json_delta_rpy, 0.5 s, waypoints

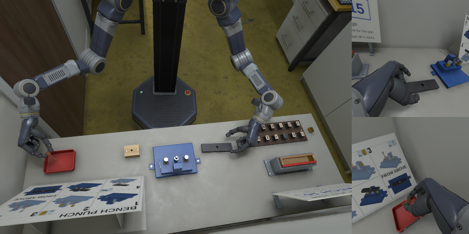R 634 -455 91, 47 59 -65, 78 -62 0, 5, tips 15 32 125, 16 58 125, 7 46 63, -10 43 56, -22 42 51. L 579 255 48, 8 -73 -68, -99 -10 0, 38, tips 15 -10 125, 15 -84 125, 7 -43 74, -10 -40 66, -21 -39 60. Base. Camera 911 -50 900, -47 8 -88, 3 100 7

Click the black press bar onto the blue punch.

{"right": {"position": {"x": -0.1, "y": -0.1, "z": 0.0}, "grip": 0.00, "thumb": {"thumb_x": 1.0, "thumb_y": 11.0, "thumb_z": -4.0}, "index": {"index_x": 1.8, "index_y": -10.7, "index_z": -4.1}, "middle": {"middle_x": 0.0, "middle_y": 0.1, "middle_z": 0.0}, "ring": {"ring_x": -0.1, "ring_y": 0.3, "ring_z": -0.2}, "little": {"little_x": 0.4, "little_y": 0.0, "little_z": 0.0}}, "left": {"position": {"x": 0.2, "y": -1.2, "z": -0.4}, "rotation": {"roll": 0.2, "pitch": 0.0, "yaw": 0.0}, "thumb": {"thumb_x": 0.8, "thumb_y": -0.6, "thumb_z": -0.4}, "index": {"index_x": 0.0, "index_y": 0.1, "index_z": 0.0}, "middle": {"middle_x": 0.0, "middle_y": 0.0, "middle_z": 0.1}, "ring": {"ring_x": -0.1, "ring_y": 0.1, "ring_z": -0.2}, "little": {"little_x": 0.5, "little_y": -0.1, "little_z": -0.2}}, "base": {"forward": 0.1, "left": 0.0, "turn_left": 0.0}}
